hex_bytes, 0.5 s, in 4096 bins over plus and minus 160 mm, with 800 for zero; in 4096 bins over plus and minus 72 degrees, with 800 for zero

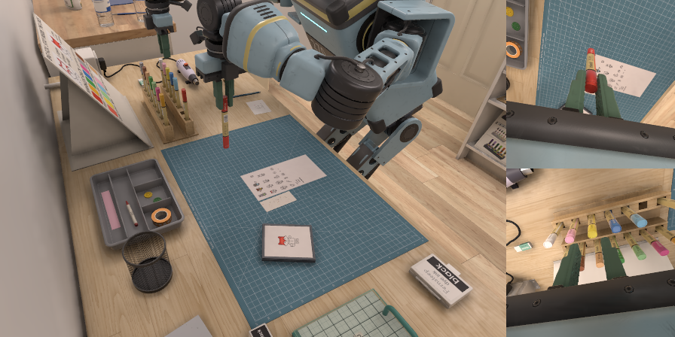R -273 442 1080, 0 100 0, 45 0 -89, 29. L -65 424 737, 0 100 0, 85 0 53, 15. Base. Camera 652, 1 65 76, 100 -1 0

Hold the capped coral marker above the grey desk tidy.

7E982C8E08018017F2BCA800800800800800800FF5800800800
